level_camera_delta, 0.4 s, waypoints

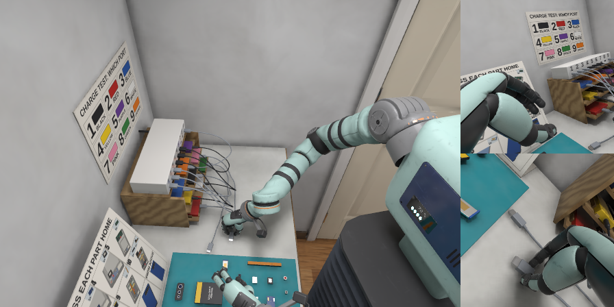R 6 862 485, -1 100 -4, -98 0 18, 5, tips 13 26 105, 13 50 106, 5 37 62. L 5 667 264, -16 69 70, 84 47 -26, 26, tips 13 -20 104, 18 -58 105, 4 -58 105. Base. Camera 875, 0 71 70, 100 0 0

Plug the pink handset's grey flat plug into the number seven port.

R502501499499500500498t500501499i500498499m500500497 L500500500500500500501t500500500i500500500m500500500 B500500500
